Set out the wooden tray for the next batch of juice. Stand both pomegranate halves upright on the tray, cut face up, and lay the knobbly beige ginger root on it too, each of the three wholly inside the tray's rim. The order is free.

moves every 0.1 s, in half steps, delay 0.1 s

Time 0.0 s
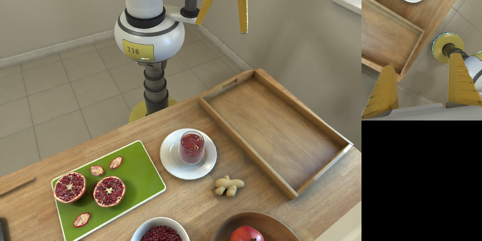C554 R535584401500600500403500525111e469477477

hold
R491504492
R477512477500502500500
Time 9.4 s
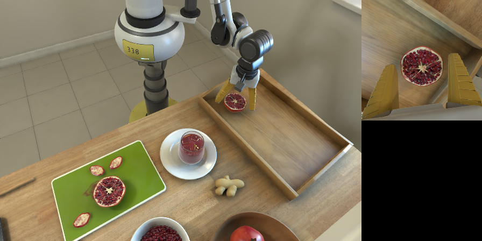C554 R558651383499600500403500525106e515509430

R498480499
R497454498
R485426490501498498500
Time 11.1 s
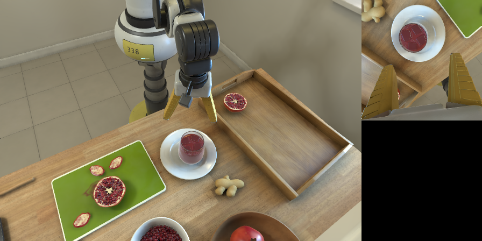C554 R511623343501600501400501504111e484498425

R416500429499490502500
R414502427499490502500
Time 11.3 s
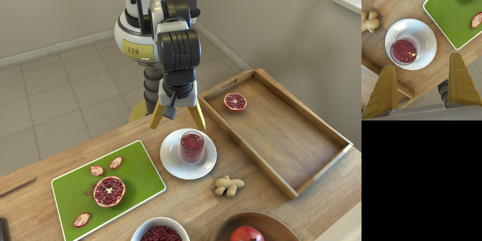C554 R502623335501600501400501501111e480500421

R413502425497490501500
R415502426496490502500
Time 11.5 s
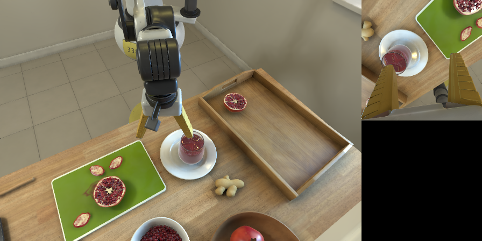C554 R491623326501600501400501496111e475505415

R414504427496490502500
R417512427499490502500
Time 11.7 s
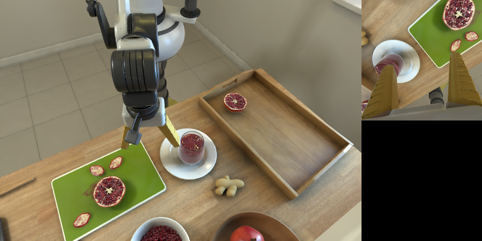C554 R484623320501600501400501493111e473506413

R418520428499490502500
R421532432499490502500
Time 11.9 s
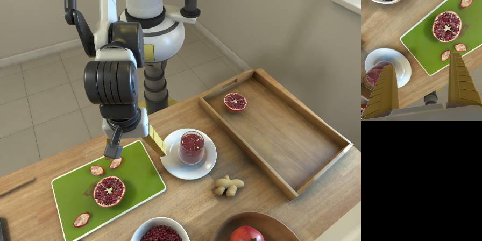C554 R473625310500600501401501488111e468514406

R426542438497490501500
R443554449497492501500
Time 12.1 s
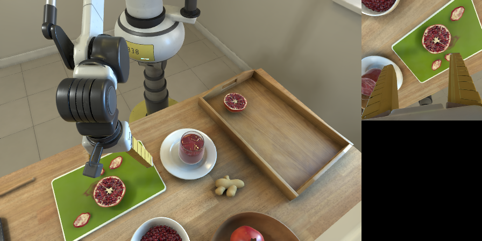C554 R466627305500600501401500486111e466518404

R463562465
R482556483499498502500
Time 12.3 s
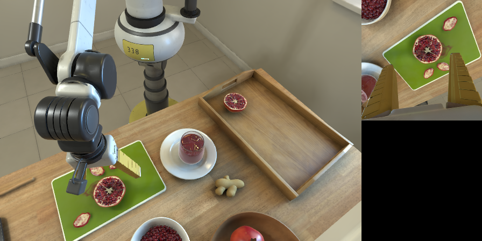C554 R460632300501600501402501483111e463525399

R494540494
R500518500
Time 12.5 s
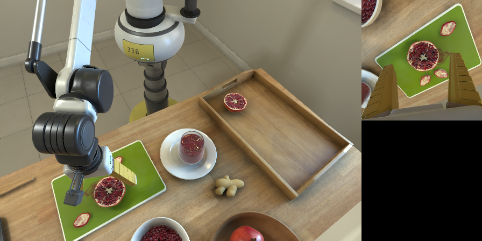C554 R457639297500600500402500482111e462530397

R502506501
hold
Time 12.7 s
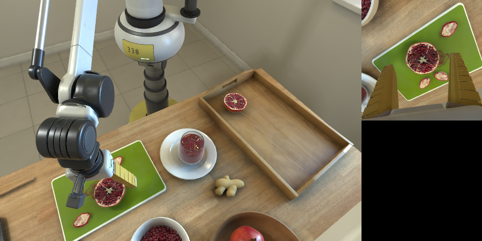C554 R457641297500600500402500482111e462532396

R500500500
R500502500
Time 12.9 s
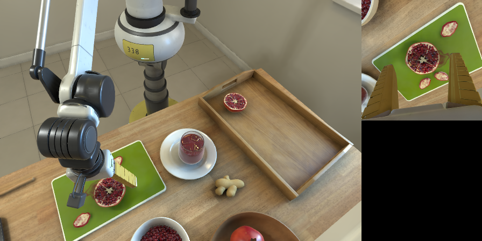C554 R457641297500600500402500482111e462531396

R498514499
R497528498
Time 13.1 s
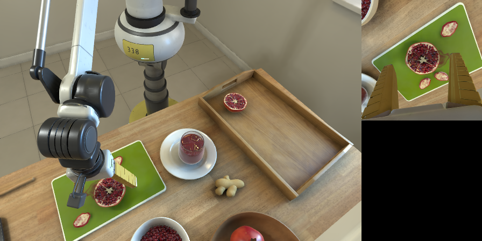C554 R457641297500600500402500482111e462531396

R496540499
R497544501
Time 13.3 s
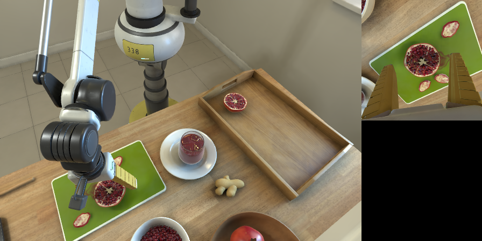C554 R457645297500600500402500482111e462533395

R500538500
R500526500500500500470
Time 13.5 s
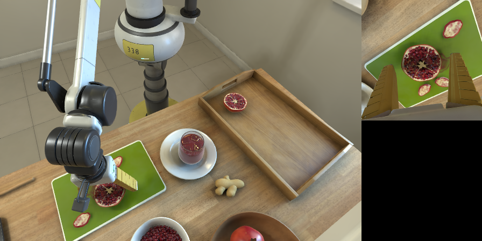C554 R457650297500600500402500482111e462536394

R500514500
R500506500
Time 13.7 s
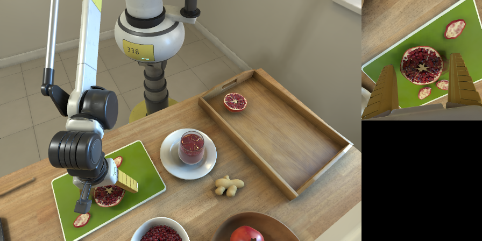C554 R457652297500600500402500482111e462538393

hold
hold
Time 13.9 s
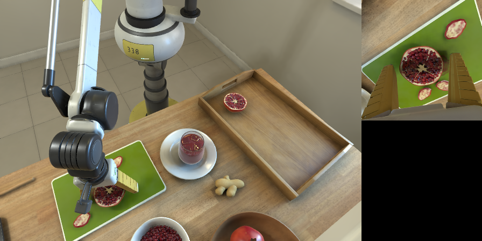C554 R457652297500600500402500482105e462539393

hold
hold
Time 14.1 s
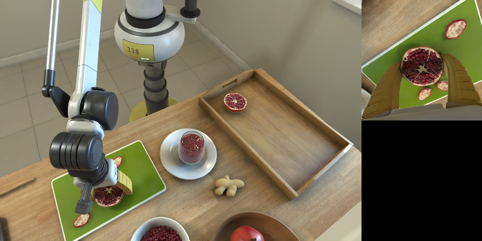C554 R457652297500600500402500482081e462539393

hold
hold
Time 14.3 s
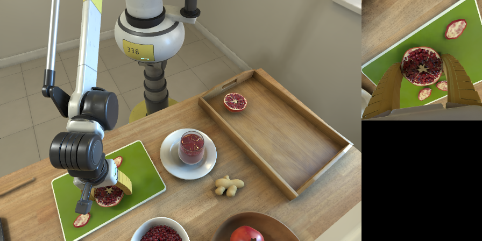C554 R457652297500600500402500482081e462539393

hold
hold
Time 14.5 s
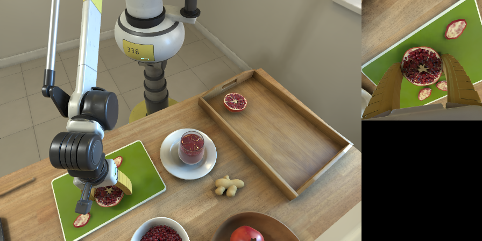C554 R457652297500600500402500482081e462539393

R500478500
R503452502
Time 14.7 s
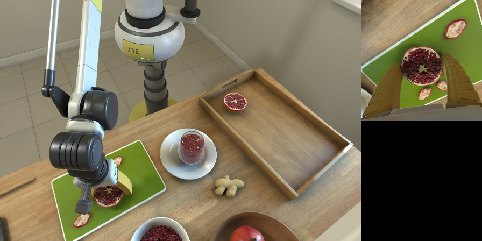C554 R457652297500600500402500482081e462539393

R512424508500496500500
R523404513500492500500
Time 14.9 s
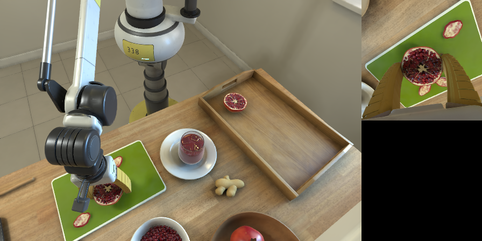C554 R458644298500600500402500481084e462533395

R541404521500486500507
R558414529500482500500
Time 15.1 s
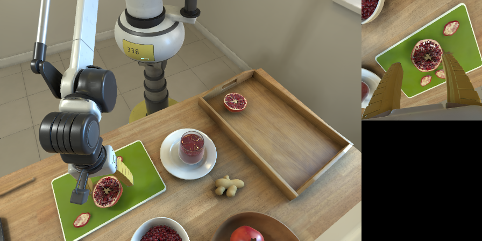C554 R461634299500600500403500477086e464525399

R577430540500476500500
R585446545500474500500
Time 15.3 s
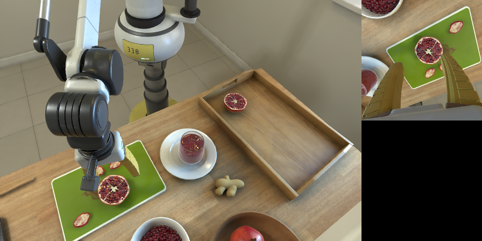C554 R466627302500600500404499471081e466521401

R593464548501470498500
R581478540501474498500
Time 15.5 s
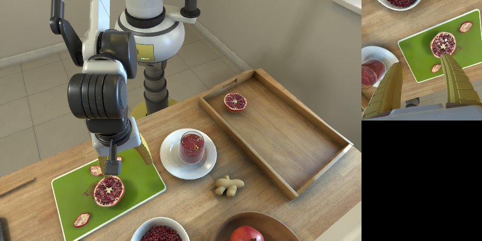C554 R476622307499600499408499462081e469515406

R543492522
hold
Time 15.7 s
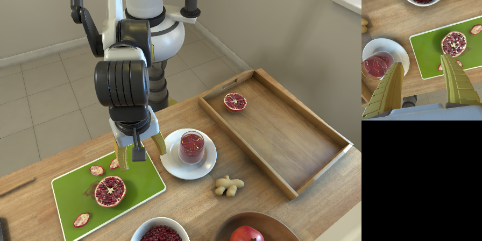C554 R484620311500600499411499454081e473511409

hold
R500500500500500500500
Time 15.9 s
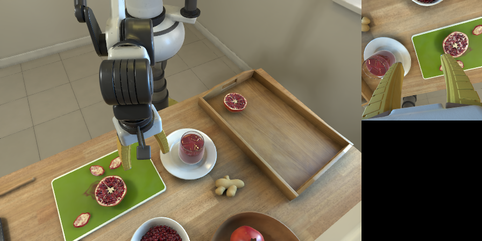C554 R484621311500600500411500454081e474511409

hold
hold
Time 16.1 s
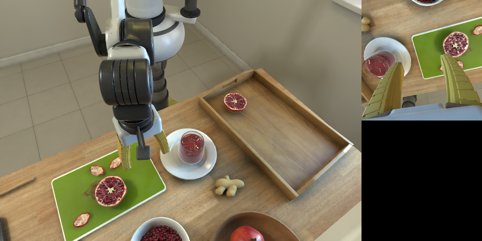C554 R484620311500600499411500454081e474510409

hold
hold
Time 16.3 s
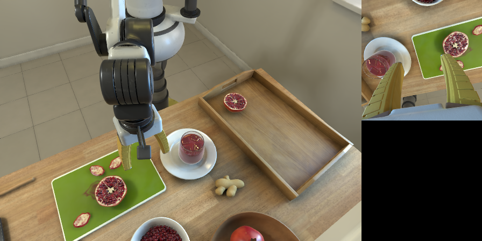C554 R484620311500600499411500454081e474510410

hold
hold
R487510494500504500529
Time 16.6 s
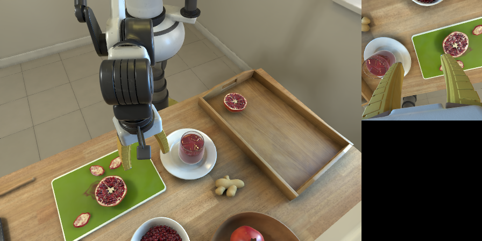C554 R484620311500600499411500454081e474510410

R471524485501508498500
R452540475501514498500
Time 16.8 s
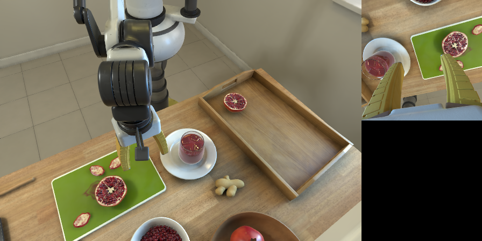C554 R482622310500600499411500455081e473511409

R440552467500516500500
R433560464500518500500
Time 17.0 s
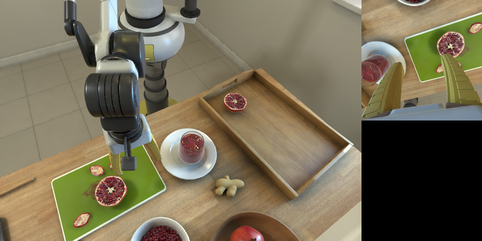C554 R477626308501600500408501460090e471514406

R431564463500520500500
R433566464500520500500
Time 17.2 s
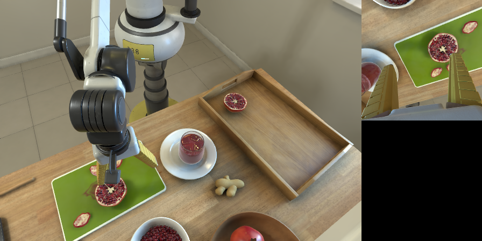C554 R470633304501600500406501466110e468520402

R438566467499518502500
R455564477499514502500
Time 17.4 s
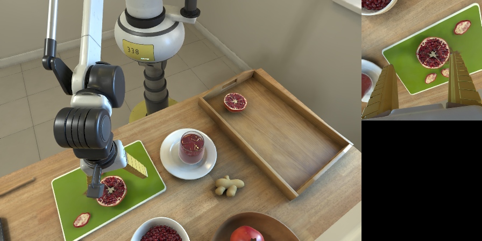C554 R463640300501600500404501473110e465526398

R471560485
R487546494500504500500
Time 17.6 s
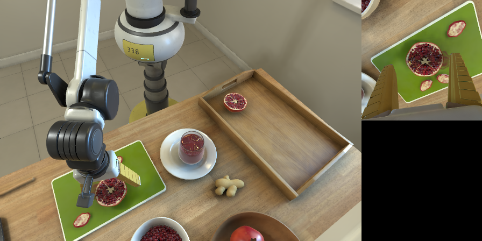C554 R459646298501600500403501477110e463533396

R497532498500502500468
R500518500
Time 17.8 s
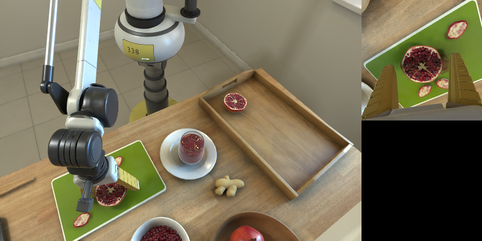C554 R458651298501600500402501478110e462538393

hold
hold
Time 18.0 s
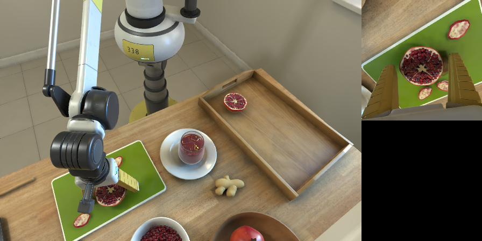C554 R458652297501600500402501478087e462538393

hold
R500500500
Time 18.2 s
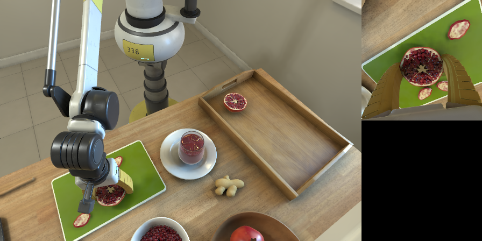C554 R458652297501600500402501478079e462538393

hold
hold
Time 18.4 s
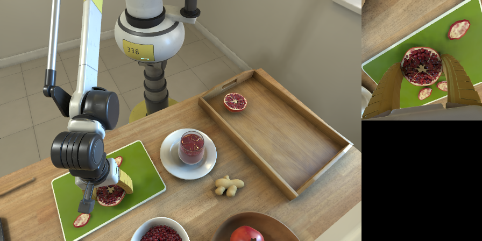C554 R458652297501600500402501478079e462538393

R500498500500500500496
hold
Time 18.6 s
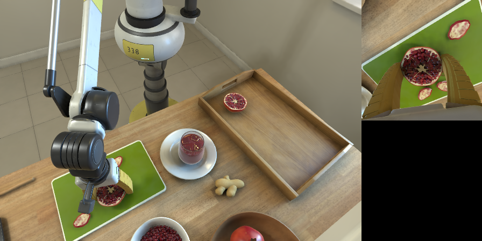C554 R458652297501600500402501478079e462538393

hold
R502478501
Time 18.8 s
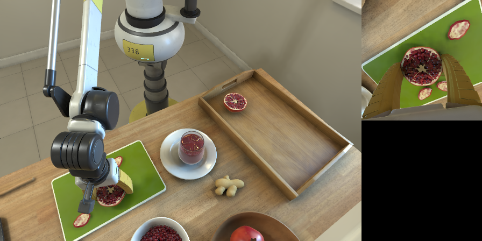C554 R458652297501600500402501478079e462538393

R503454502500498500500
R510424507500496500500
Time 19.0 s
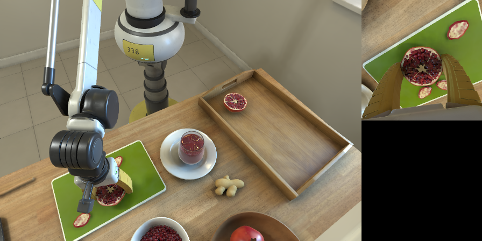C554 R458650297501600500402501478078e462537394

R521406512500494500500
R540402522500488500500
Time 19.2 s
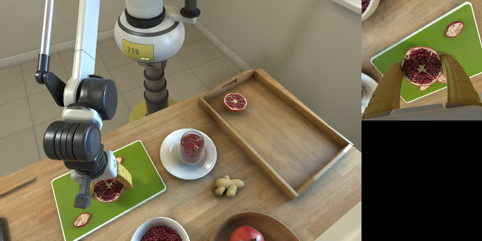C554 R459641298501600500403501477078e462533396

R559410530500482500500
R574428538500478500500
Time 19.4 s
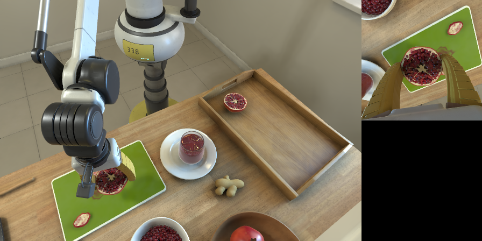C554 R466629302500600500405500470078e466521401

R585444543500476500500
R591464547500474500500
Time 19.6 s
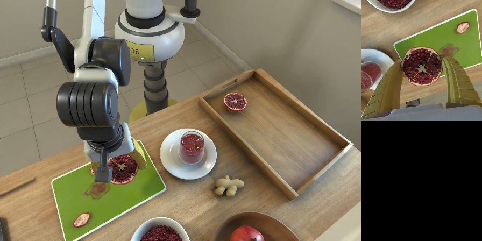C554 R472624305500600500407500464078e468518404

R598476552500470500500
R600486553501470498500
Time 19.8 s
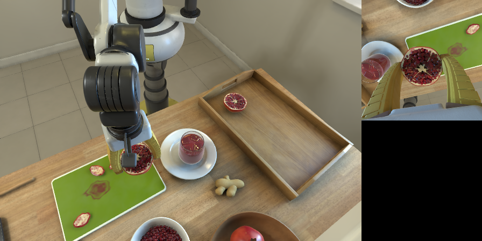C554 R482621310500600499411500455078e472513408

R598492552501470498500
R600496553503470499500
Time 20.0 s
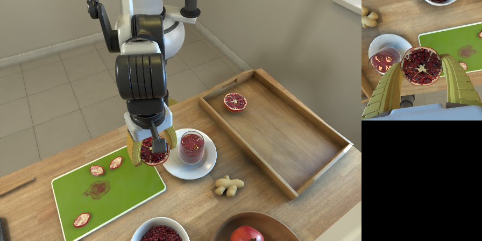C554 R492620315500600499416500446078e476509411

R600498553503472499500
R601500551501472498500
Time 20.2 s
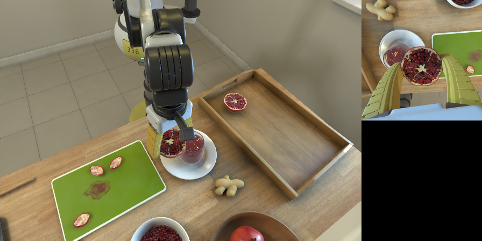C554 R502620321500600500422500437078e480506414

R598500552501470498500
R600500553500470500500
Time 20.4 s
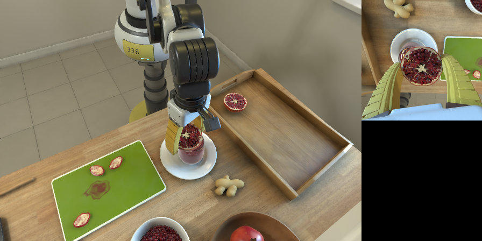C554 R513620326500600500429500429078e484505417

R598498552500470500500
R599498550501470498500
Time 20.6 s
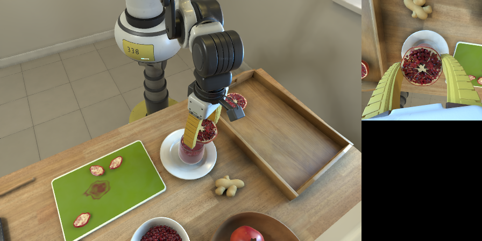C554 R523620331499600500437499422078e488504419

R600498553501470498500
R600502553501470498500
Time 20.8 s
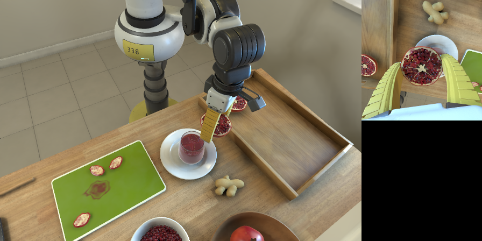C554 R533620336500600500446500416078e493503422

R598504552501472498500
R599510550501472498500
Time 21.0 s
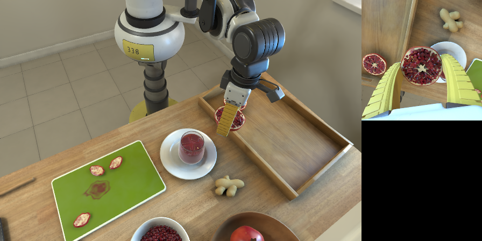C554 R543620342500600500456500410078e497503424

R599520550501472498500
R595534549501472498500
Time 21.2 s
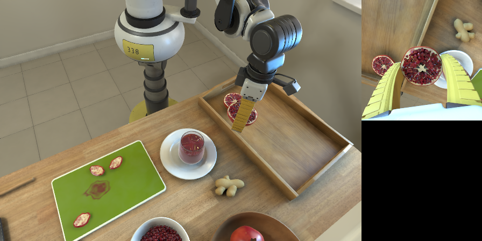C554 R554621347500600500465500406078e501504425

R587546547500474500500
R575564539500476500500
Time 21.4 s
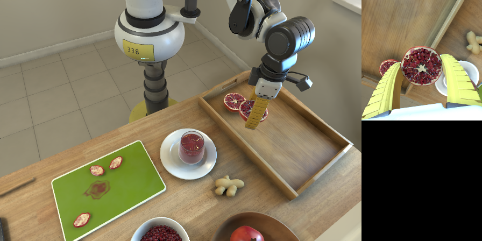C554 R563625352500600500474500403078e506506426

R562580533501480498500
R543586522501488498500
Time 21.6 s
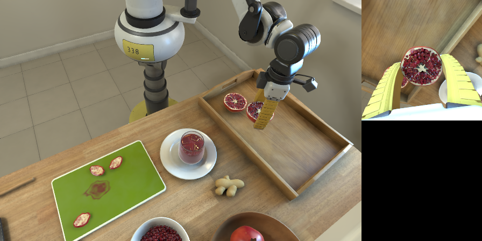C554 R571633356499600500483500401078e512510426

R524582511499494497500
R510566507
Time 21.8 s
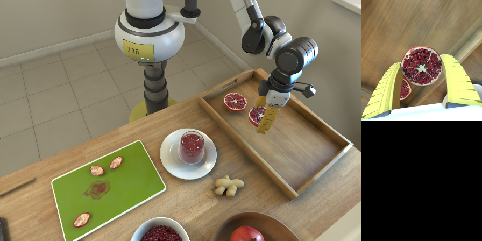C554 R575642358500600500486500401078e516516424

R503550502
R500528500
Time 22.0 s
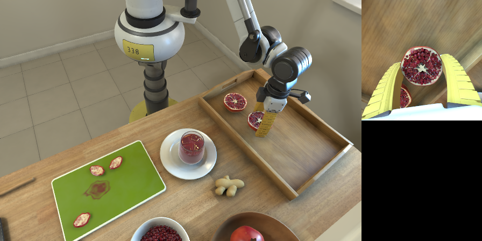C554 R576650359501600500487500401078e519522422

R498514499502500501525
hold
